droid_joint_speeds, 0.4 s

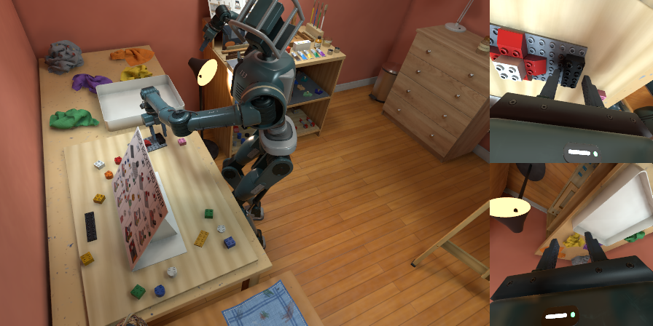R joints 118 106 -84 138 -91 98 -135, 309 -413 288, 47 -12 -88, 25 97 0, 50. L joints 78 6 -90 65 -100 97 1, 495 38 47, -13 19 -97, -85 -53 1, 43. Torso joints 381. Base. Camera 200 1192 1037, -8 -70 -71, -100 3 7

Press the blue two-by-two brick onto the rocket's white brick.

[0.00, 0.00, 0.00, 0.00, 0.00, 0.00, 0.00, 0.55, 0.05, 0.60, 0.12, 0.83, 0.12, 0.10, 0.55, 0.54, 0.000, 0.000, 0.000, 0.000]
